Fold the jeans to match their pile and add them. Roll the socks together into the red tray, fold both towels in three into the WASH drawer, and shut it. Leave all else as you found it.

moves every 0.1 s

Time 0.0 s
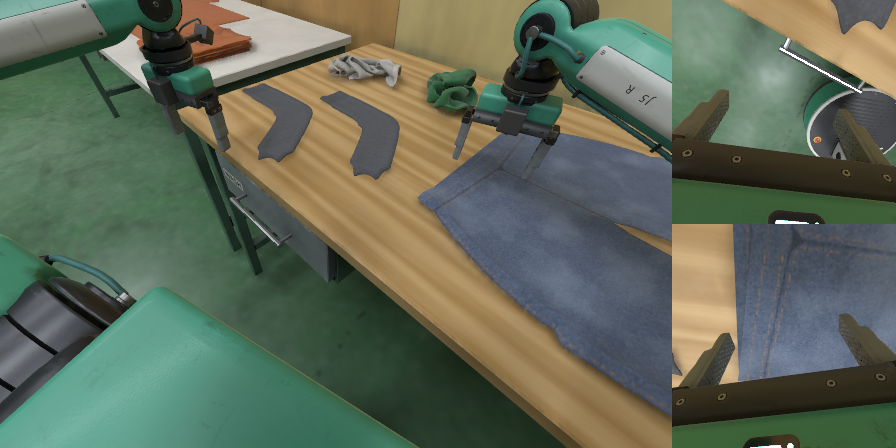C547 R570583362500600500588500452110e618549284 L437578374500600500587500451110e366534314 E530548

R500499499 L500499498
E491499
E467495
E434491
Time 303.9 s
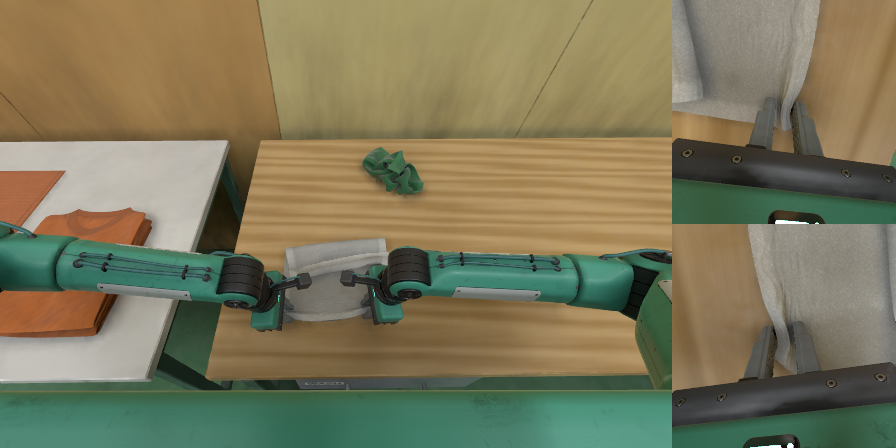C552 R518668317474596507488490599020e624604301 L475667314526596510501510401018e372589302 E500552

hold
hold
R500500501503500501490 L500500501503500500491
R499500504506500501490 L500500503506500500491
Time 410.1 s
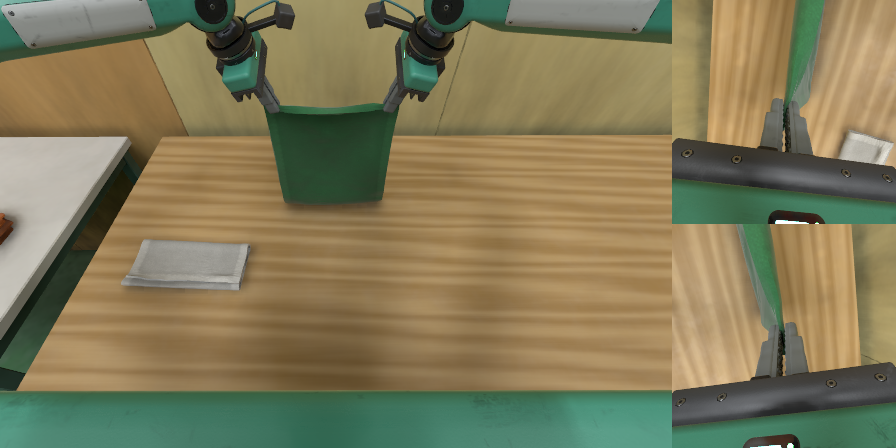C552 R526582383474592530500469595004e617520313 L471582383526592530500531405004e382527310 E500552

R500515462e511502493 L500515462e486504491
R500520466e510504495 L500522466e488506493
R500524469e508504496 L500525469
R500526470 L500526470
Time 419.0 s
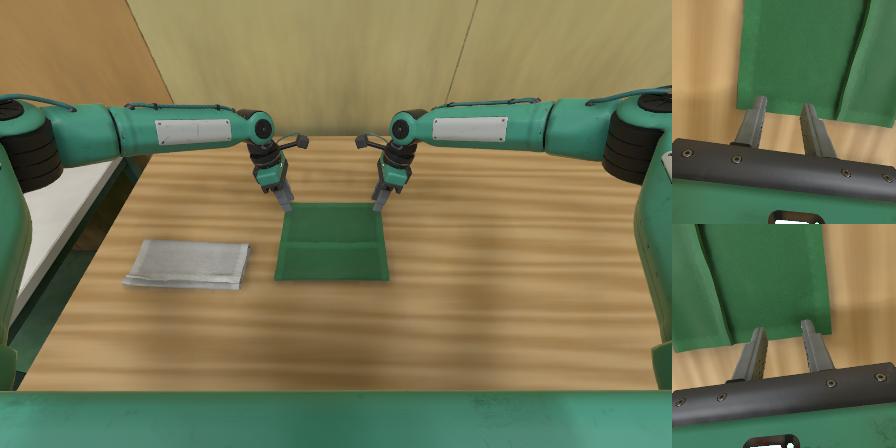C552 R526645380474595485500515599036e602556329 L471645380526595485500484401036e397558325 E500552

R502496524508500500500 L499496524508500500500
R501498516505500500500 L500498517506500500500
R500499507503500500500 L500498508
hold
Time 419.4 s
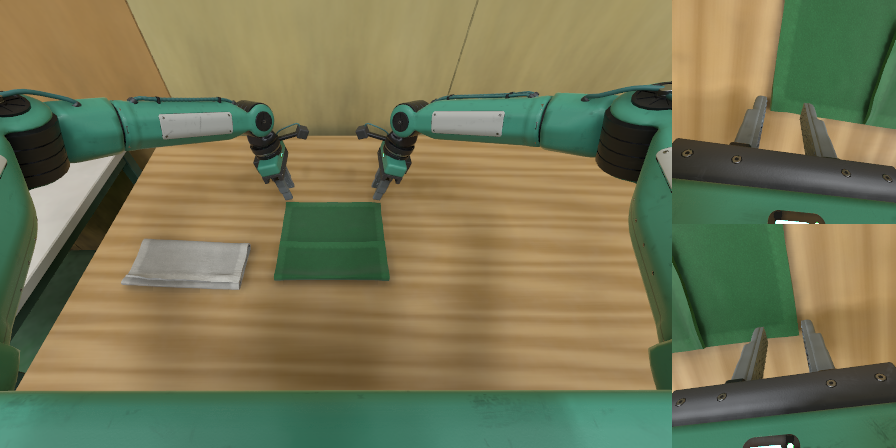C552 R526644388474596493499507600036e601556329 L471644388526596493500492400036e399557326 E500552

hold
hold
hold
R500515498 L502516498
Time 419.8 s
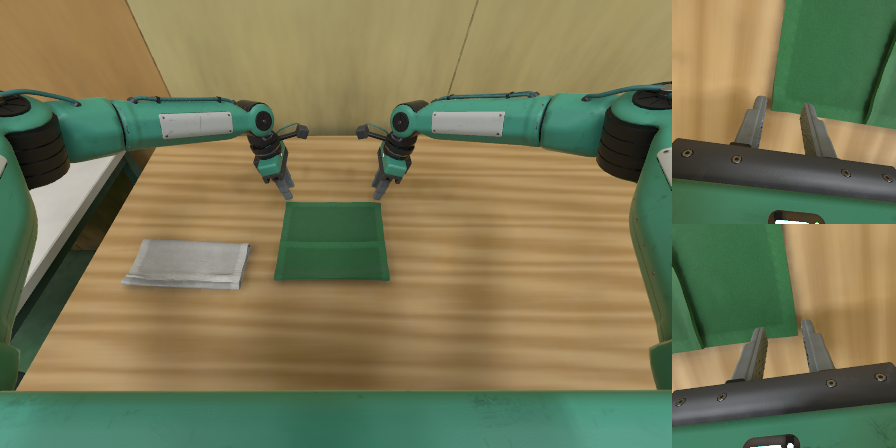C552 R526645388474596493500507600036e601556329 L471644388526596493500493400036e399557326 E500552

R499529497 L505529497
R499524497 L504524497
R500508499 L502508499
hold
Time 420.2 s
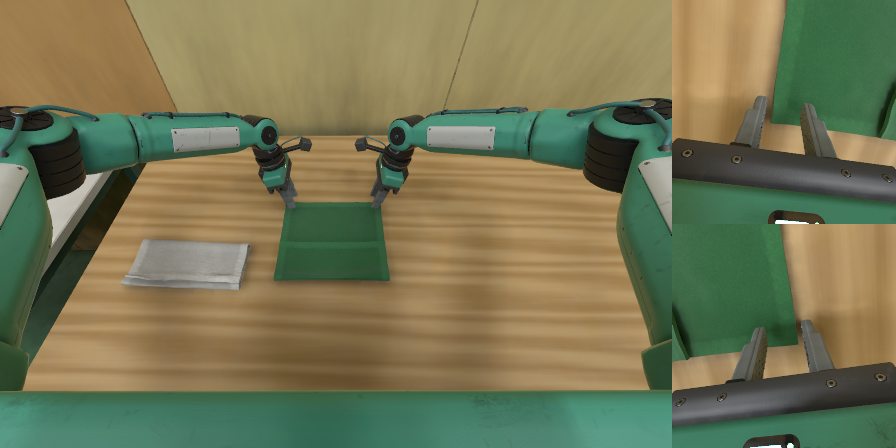C552 R526653388474596493500507600036e599561329 L472653387526596493501492400036e401563326 E500552

hold
hold
hold
R500504499e493503502 L500504499e506500503
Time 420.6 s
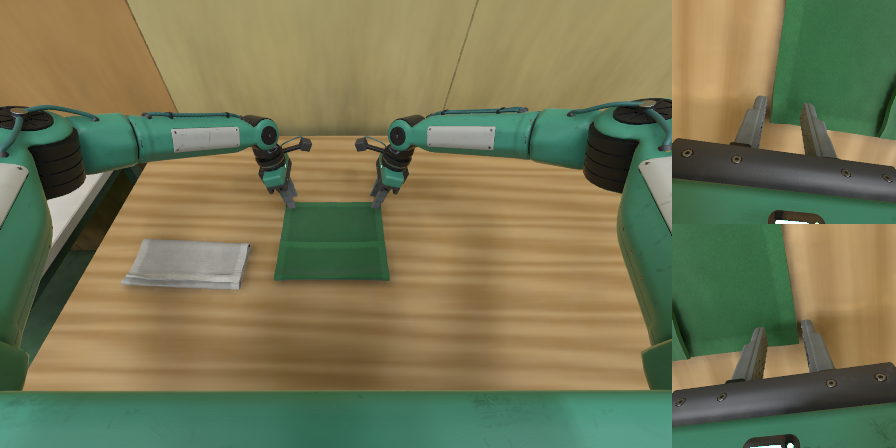C552 R526653388474596493500507600036e600561330 L472653387527596493501493400036e401563326 E500552

R500509499 L500509498e506504502
R500511499 L500511498e505509501
R500511498 L500511499
R500505499 L500505500
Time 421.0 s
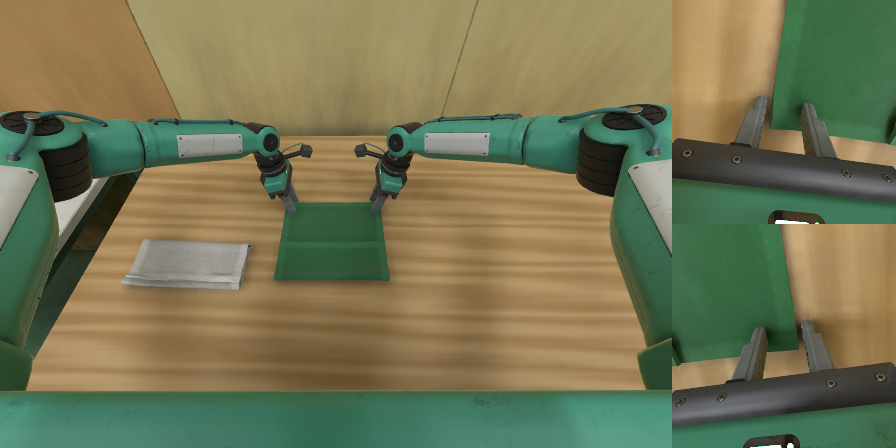C552 R526657388474596493500507600036e598563330 L472657387527596493500492400036e402565327 E500552

R500502499
hold
hold
R500499495497500500484 L500500495498500501484
R500499492495500500500 L500500491495500501500
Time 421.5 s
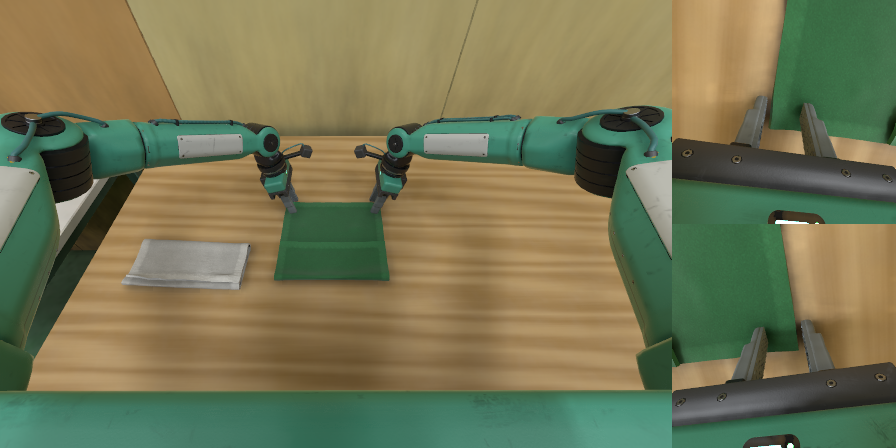C552 R526658387474596492500508600035e598564330 L472658387526596492501492400026e402565327 E500552

R500500493496500500500 L500500493496500500500
hold
hold
R500499498500500500497
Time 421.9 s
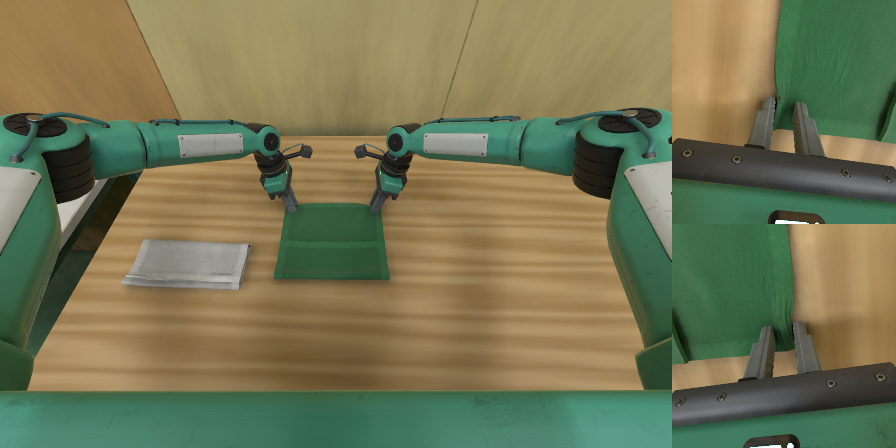C552 R526658386474596488500512599020e598564330 L472657386526596489501488401020e402565327 E500552

R500499498500500500509
hold
hold
R500499497497500500490 L500500496497500500490
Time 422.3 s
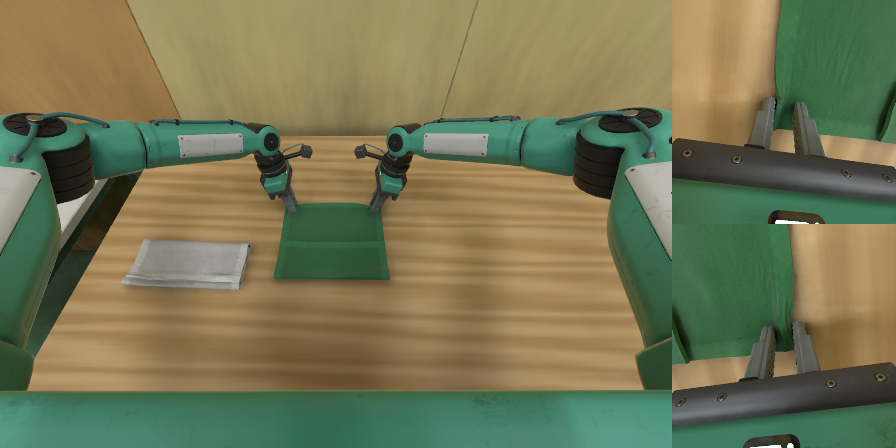C552 R526658386474596488500512599019e598564330 L472657386526596489501488401020e402565327 E500552

R500499495495500500490 L500500494494500500490
R499499495494500500490 L501500493494500500494
R500499495495500500495 L500499494494500500495
R500499496497500500500 L500500495
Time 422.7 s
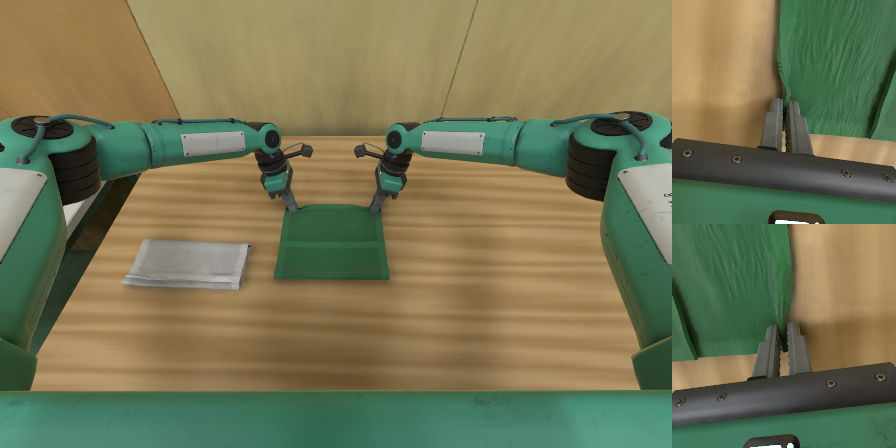C552 R526657384474595481500520598005e596566330 L472657384526595481501480402004e404567327 E500552

hold
hold
hold
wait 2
R500493497502500500500 L498494497502500501500
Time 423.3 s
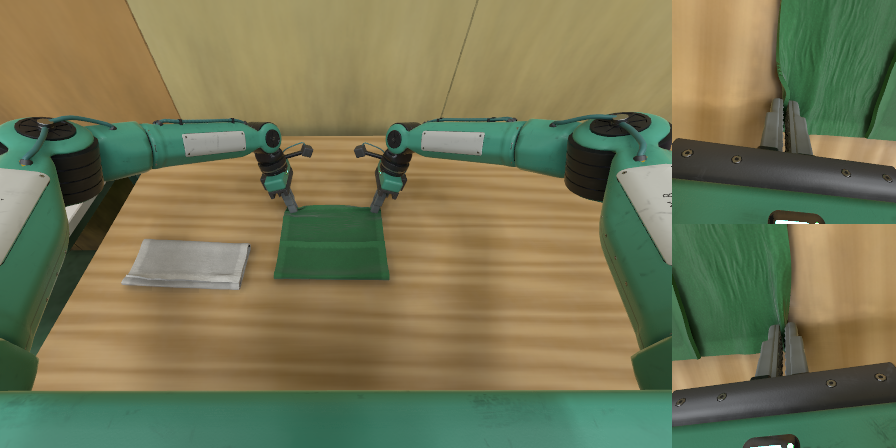C552 R526657384474595480500521598004e596566330 L473657383527594480501479402004e404567327 E500552

R500486494505500500500e509487498 L498488494505500501500
R500480490508500500500e513478497 L498481490508500500500e485481496
R500478486510500499500e516477495 L499477486510500500500
R500478483512500500500 L499477484513500500500
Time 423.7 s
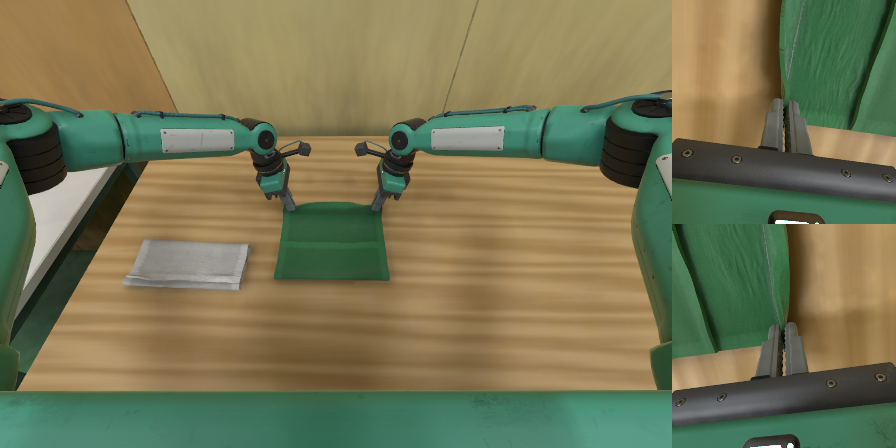C552 R526650379475596492500508600004e603558328 L472650379526596492501492400004e397559325 E500552

R499481481514500500500 L499482481514500500500
R500483480514500500500 L499484480514500500500
R499486479514499500500e512475492 L500486479514500500500
R499488477514499500500e510476492 L500488477514500500500
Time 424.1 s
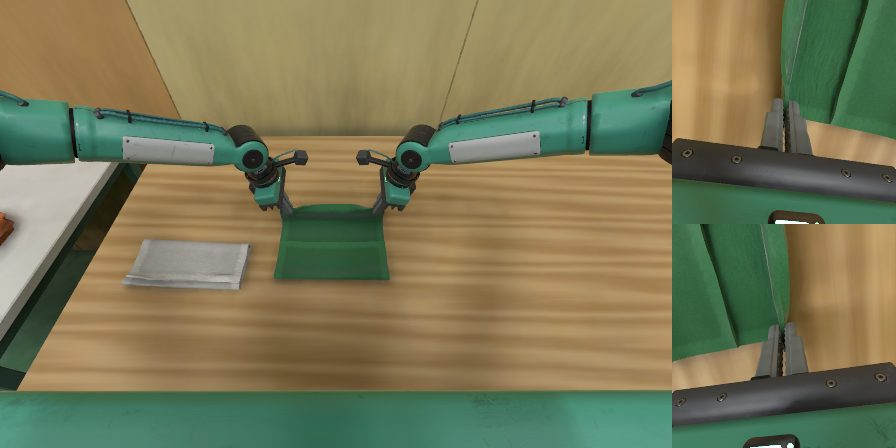C552 R526644371474596512499487599004e611547324 L472644371526596513501513401004e388550320 E500552

R500490475514500500500e513487491 L500490476514501500500
R500494475514500500500e516502491 L499493475514500500500
R500497475514500500500e515508492 L500496475514500500500
R500500475514500500500 L500501475514500501500
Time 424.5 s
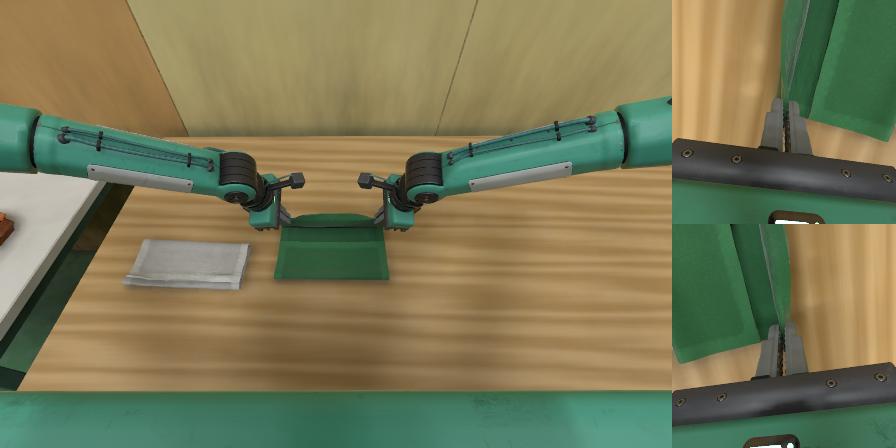C552 R526641361474591531500468595004e617544321 L472641361526591532501533406004e382545316 E500552

R499502475514500499500 L500503475514500501500
R499504475515500499500 L500504474514500500500e490520494
R499505475515500500500 L500505475514501500500
R499506476514500500500 L500506476514501500500
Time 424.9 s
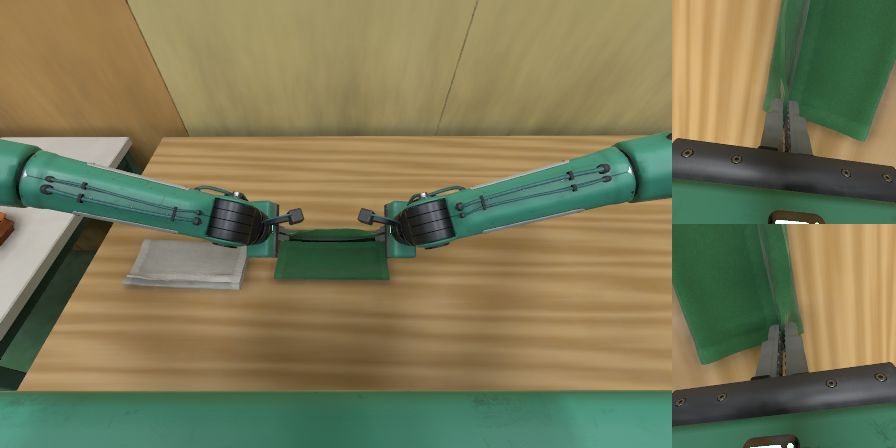C552 R526643351474583549500449586004e622553318 L472643351526583549500551414004e377553313 E500552

R499507476514499500500 L500507476514500500500
R499509477513499500500 L500509477513500500500
R500511477512500500500e499530498 L500511478512500500500
R500512479511500500500e496528499 L500512479511500500500
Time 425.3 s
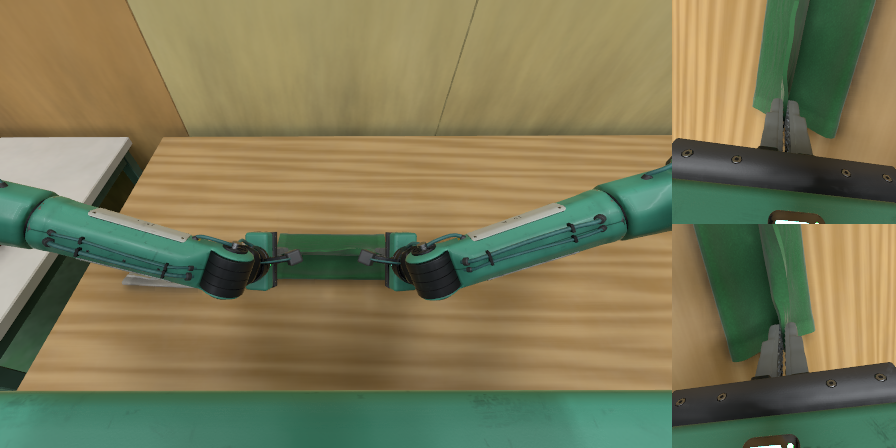C552 R526647342474573563500434576004e623565317 L472647341525573564501566425004e374566310 E500552

R500511483510500500500e496525499 L500512483510500500500
R500511487508500500500 L500511486508500500500
R500508490506500500500 L500508489505500500500
R500504494 L500503494
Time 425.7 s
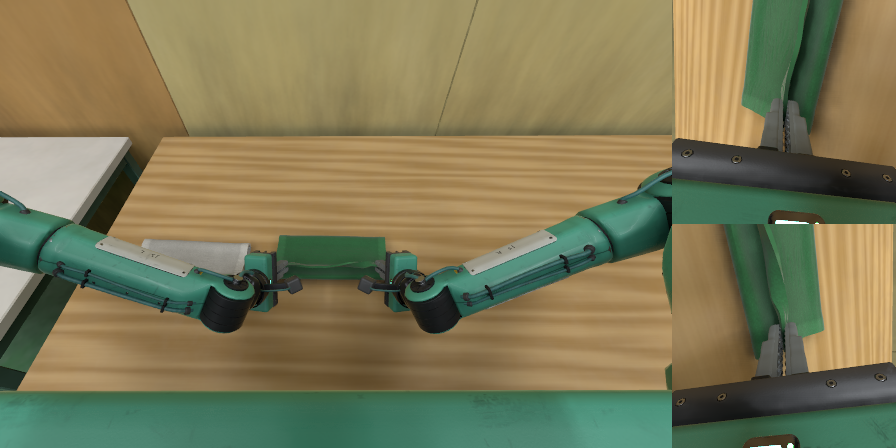C552 R526651337474566570500427568004e622574316 L472651336525566570501573431004e374575308 E500552

L500501497501501500500
L500500499
hold
hold
R500499499500500500515 L500499500500500500515
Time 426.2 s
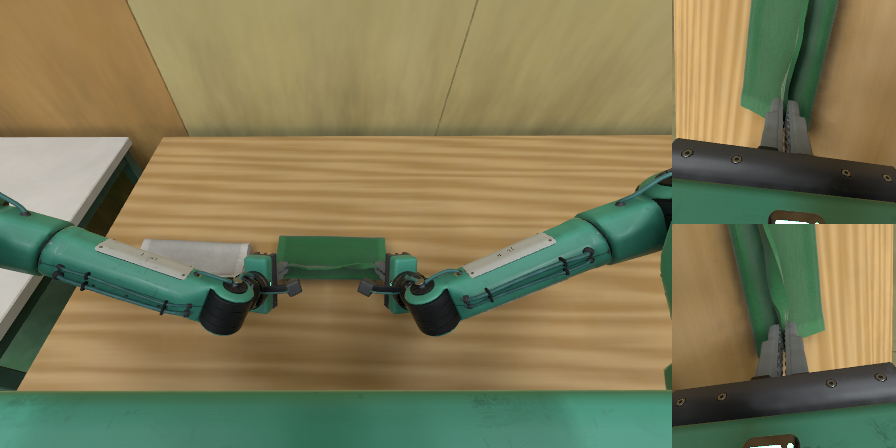C552 R526652337474566570500427568004e622575316 L472652336526566570500573432004e374576308 E500552

L500498499
R500498499499500500500 L500498499499499500500
R500498499498500500500 L500498499498499500500
R500498499497500500500 L500498499497500500500e503491504
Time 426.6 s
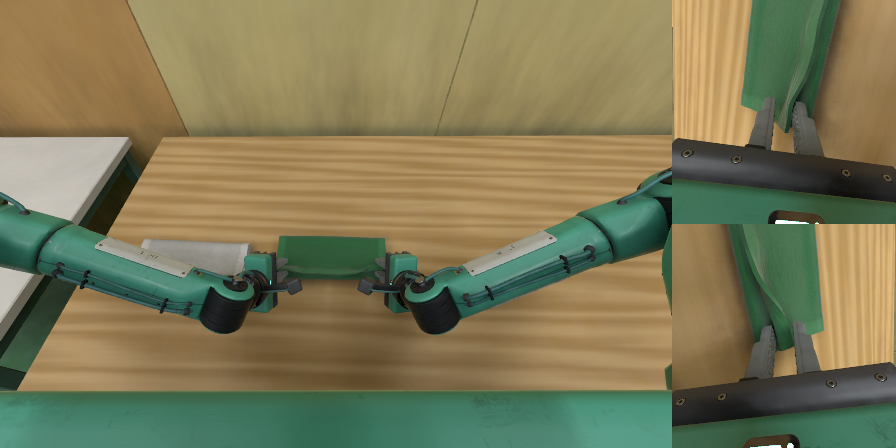C552 R526651337474567570500428569019e622575316 L472651336525567570501572431019e374575308 E500552

R500498499497500500500 L500498499497500500500e503491504
R500498499498500500500 L500498499498500500500e502495502
R500498500499500500500 Le500497501
L500499499
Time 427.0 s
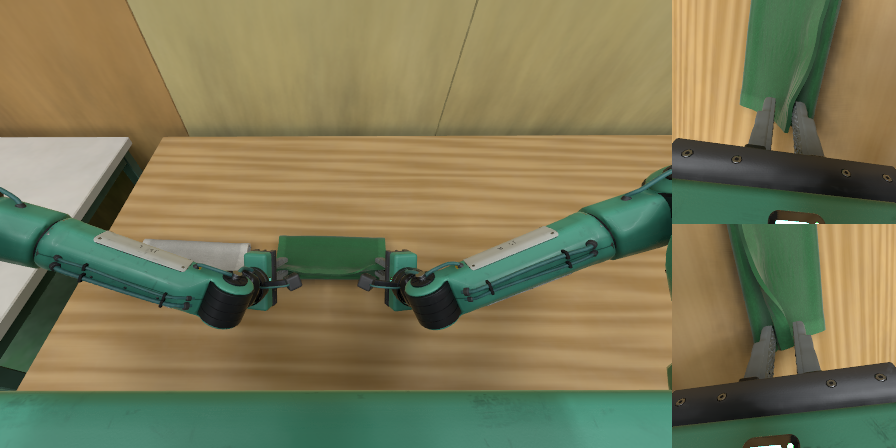C552 R525651337474569567500431572019e622573317 L472651336526569568501570428019e375573309 E500552

R500499499
hold
R500500498499500500500 L500499498498500500500
R500500492493500500500 L500500492493500500500
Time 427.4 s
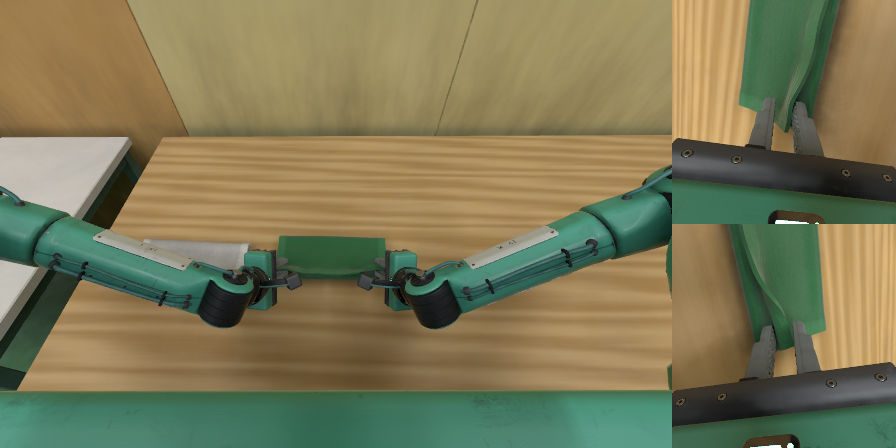C552 R526651336474571566500432573019e622573317 L472651336526571566501568427019e375572309 E500552

R500500485488500500500 L500501485488500500500
R500501480485500500500 L500501480485500500500
R500502477484500500500e500484503 L501501478484500500500
R500501476485500500500 L501500476485500500500
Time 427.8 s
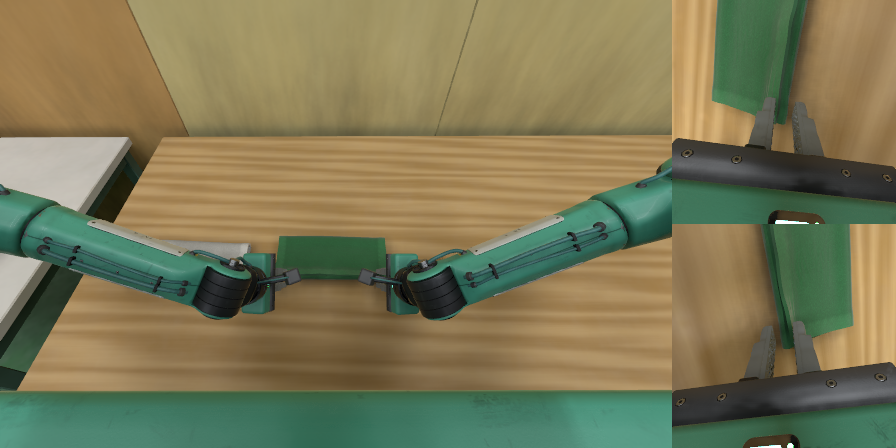C552 R526652329474582551500447585019e623568317 L472652329526582552501553415019e374567310 E500552

R500500477487500500500 L500500476487500500500
R500500484492500500500 L500500484492500500500
R500500493497500500500
hold
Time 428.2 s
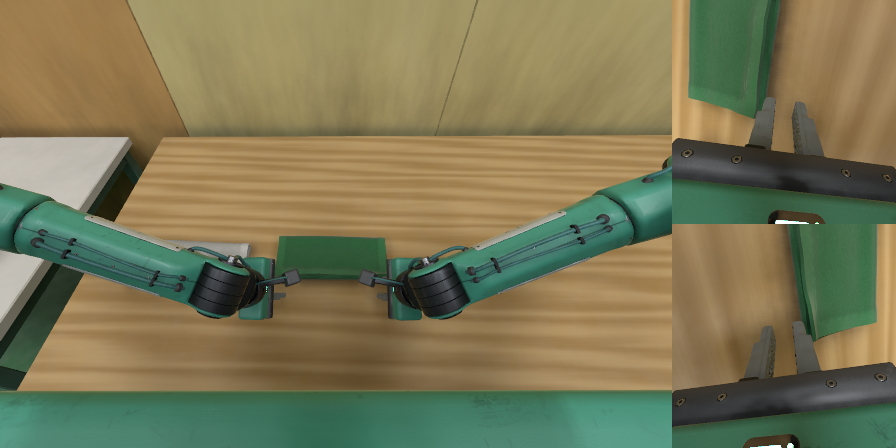C552 R526652323474588541499458591019e623566317 L472652323526587541501542409019e374565310 E500552

hold
R500489495497500500500 L500489495497500500500
R500478491495501501500 L500478491494500500500
R502466491494503501500 L498467491493498499500
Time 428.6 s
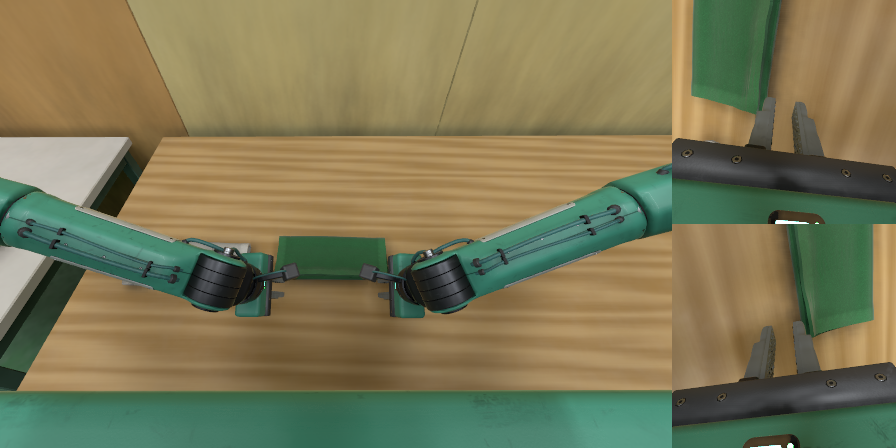C552 R526646321474589537501462593019e624562317 L472646320526589536501537407019e373562309 E500552

R506461495494504502500 L495461494494495498500
R514460500495506502500e520465483 L487460500496493498500e484467484
R523464504497508503500e527468474 L480464505497492498500
R530470508498508503500e533476465 L474470508498493497500
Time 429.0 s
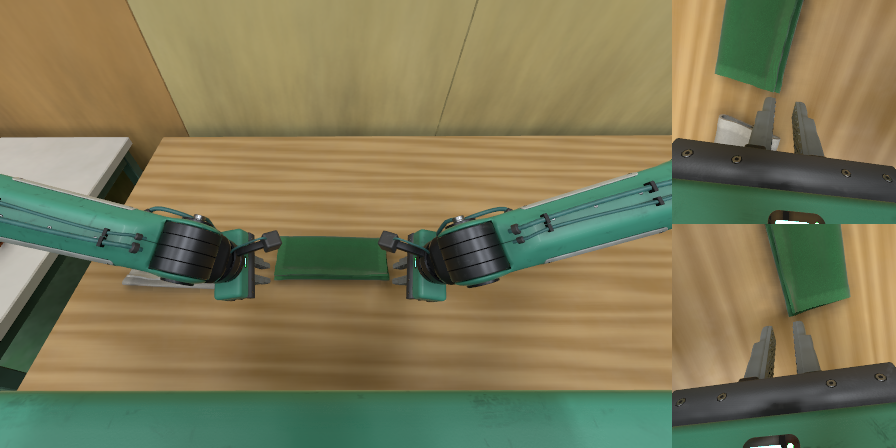C552 R533631321474591533511468594019e632549310 L465631321525591534512532406019e366549302 E500552

R534475511498507503500 L470474510498493497500
R533480512499506502500 L470480512498494498500
R531484512499505501500 L472484513499495499500
R526489511499504501500 L478490512499496499500
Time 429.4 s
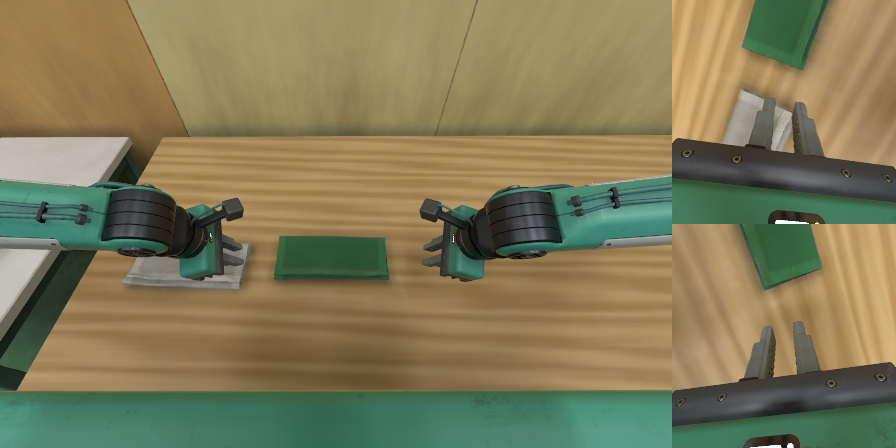C552 R546623327474591534519471594019e646544294 L453623326526591534520529406019e355544287 E500552

R519493509 L484493509
R511496505 L491496505500498500500
L496498501
L500500499500500500500
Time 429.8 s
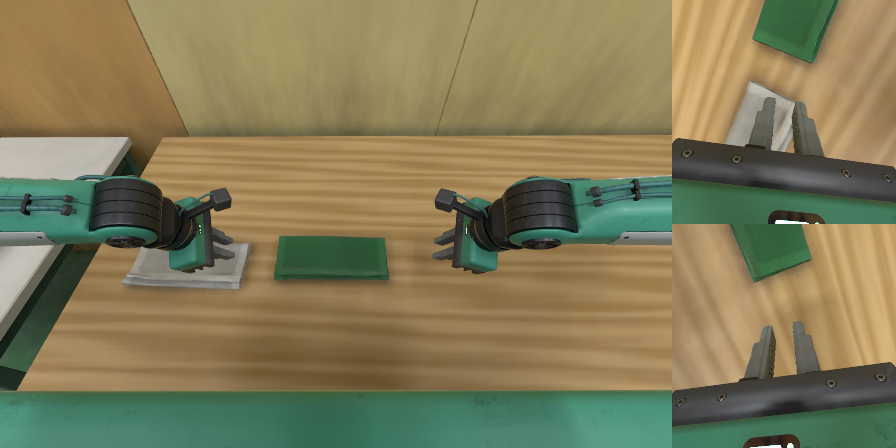C552 R550622329474591534520471594019e650544287 L450622328525591534522529407019e352544282 E500552

R500500499500501500500 L500500499
hold
R500499499
hold
B495502500
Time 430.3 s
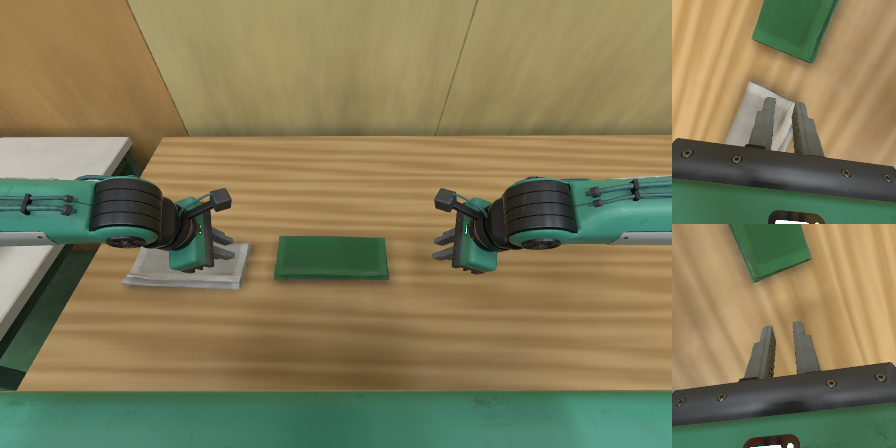C552 R550622329474591534521471593019e650544287 L450622328525591534522528407019e352544282 E500552

B488507500
B478513500
B469518500
B461521500
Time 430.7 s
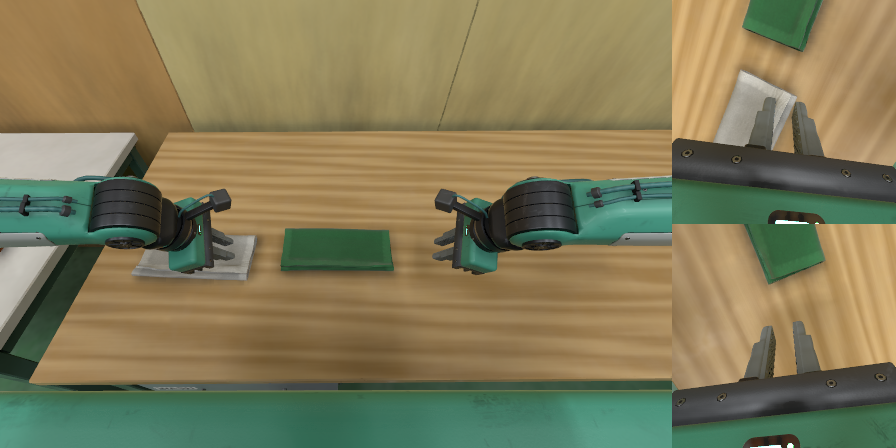C552 R550622328474591533521471593019e650544286 L450622328525591533522528407019e351544280 E500552

B454525500
B448529500
B445531500
B441533500
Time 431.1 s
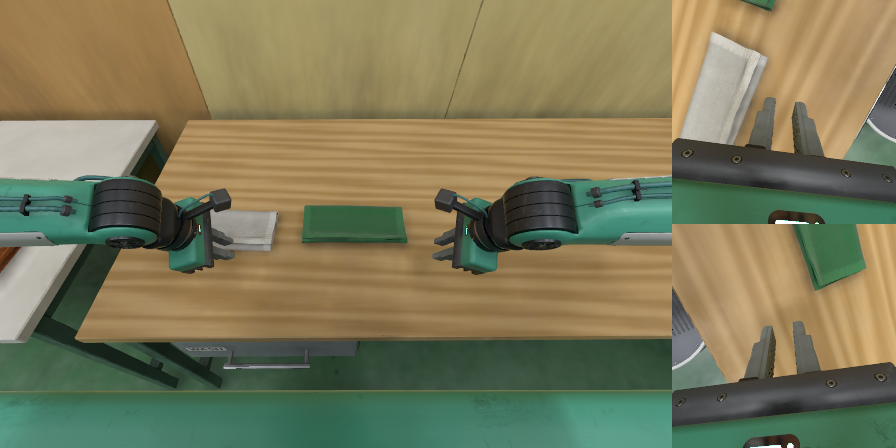C552 R550622329474591534521471593019e650544287 L450622328525591534522529407019e352544281 E500552

B439534500
B439534500
B438534500
L500499499 B442532500
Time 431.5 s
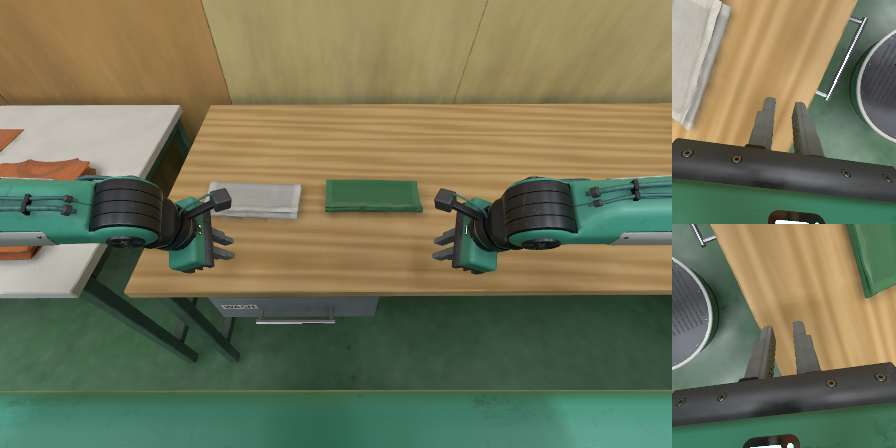C552 R550622329474591534521471593019e650544288 L450622328525591534522529407019e352544282 E500552

B447530500
B452527500
B458523500
B466518501
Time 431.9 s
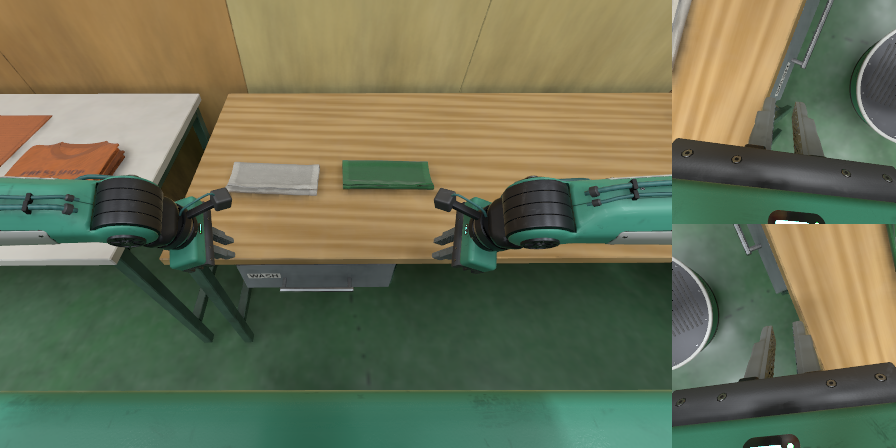C551 R550621330475591534521471593019e650544288 L450622329526591534522529407019e353544283 E500552

B473515501
B482510500
hold
hold
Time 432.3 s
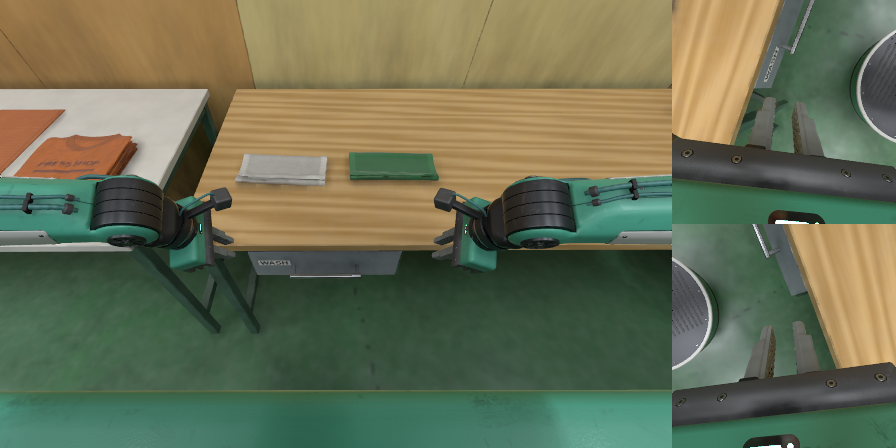C551 R550621330475591534521471593019e650544289 L450622329526591534522529407019e353544283 E500552

hold
hold
hold
hold
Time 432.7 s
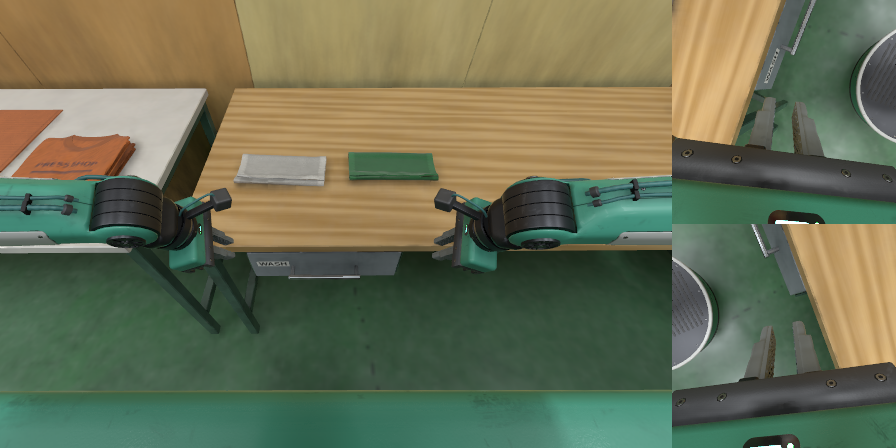C552 R550622329474591533521471593019e650544287 L450622328525591533522528407019e352544281 E500552

hold
R500500500
hold
hold
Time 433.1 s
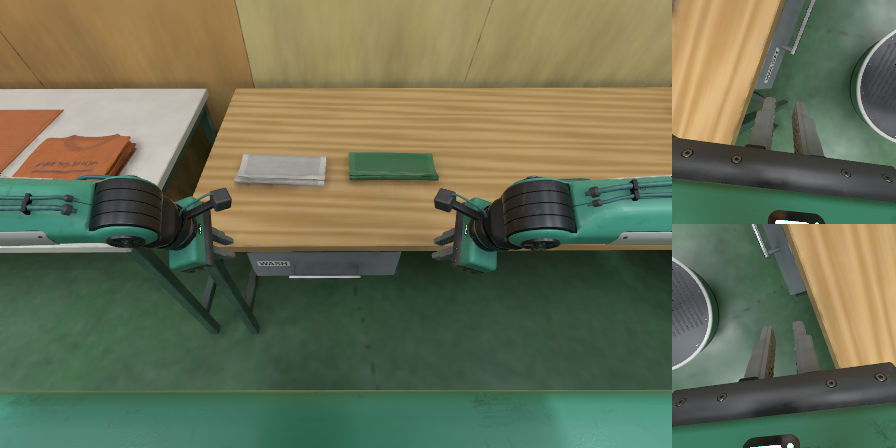C552 R550622329474591534521471593019e650544287 L450622328525591534522528407019e352544282 E500552

hold
R489506498502500498514
R478513498504499497500
R467521499506499495500
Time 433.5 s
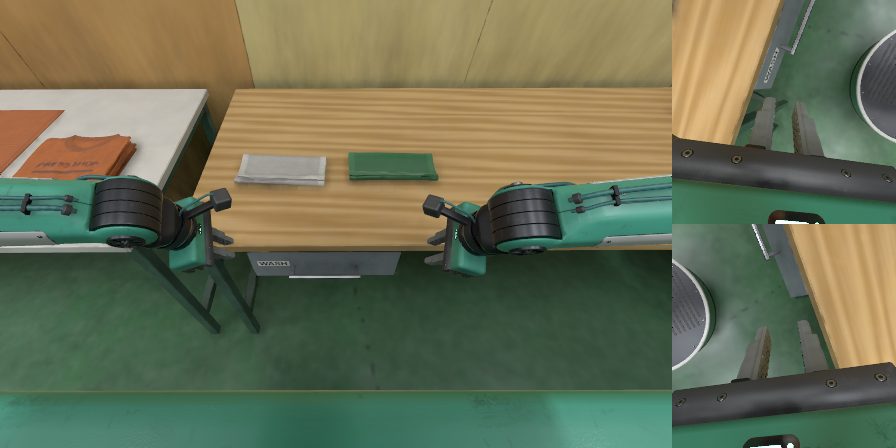C551 R547624329476590535520469593029e645545295 L450622329525591534522529407019e352544282 E500552

R461525499507499494500
R458528498508499493500e443521560
R459530499508499493500e439526554
R461531500509499493500e438531545 Le501500501
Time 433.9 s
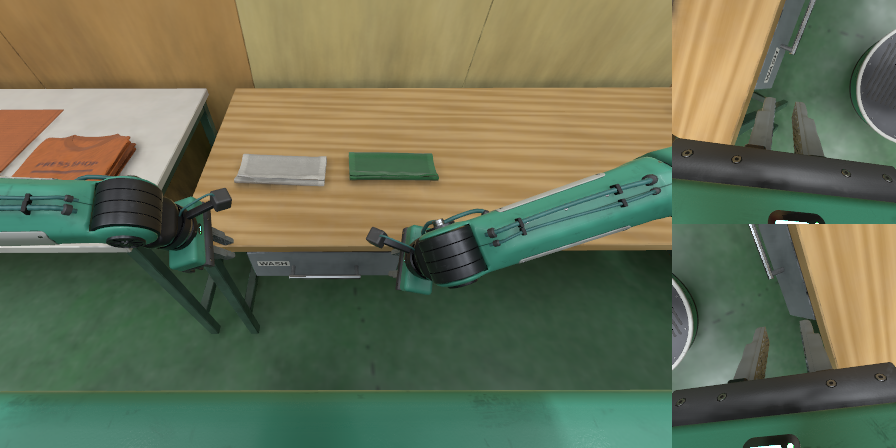C552 R531635328483588544516458589033e623553318 L450622328525591534522528407019e352544282 E500552

R463532500509499494500e437534536
R464534500508499494500
R466535501507499493500
R467537505506499494500
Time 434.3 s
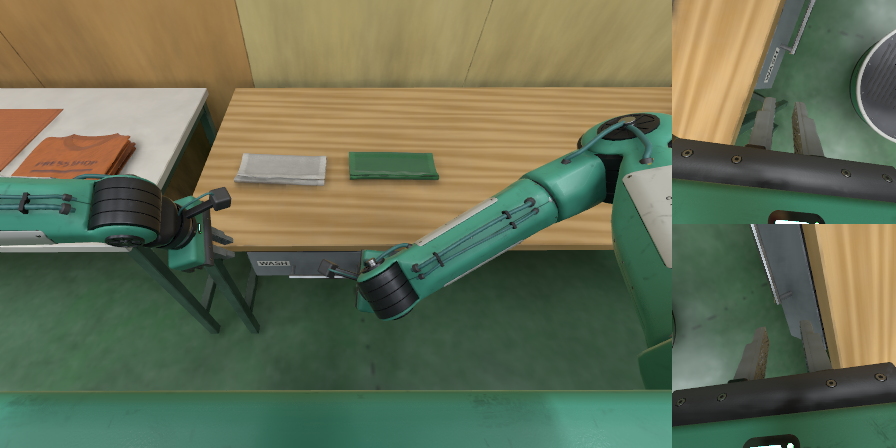C552 R514650329492583555509445583033e597568331 L450621328525591534522528407019e352544281 E500552

R469536509505499495500e453528509
R472537513505499495500e458525505
R474537517504498495500e463523502
R478535518504498496500e468522499
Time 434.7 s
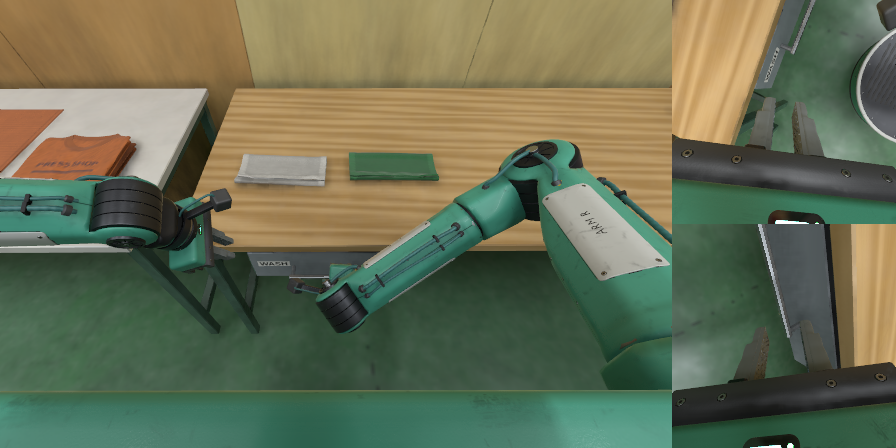C552 R501667335497579561504439579033e578580333 L450622328525591534522528407019e352544282 E500552

R482530518504499497500e473519498
R486525515503499498500
R490518510501499498500
R495509506
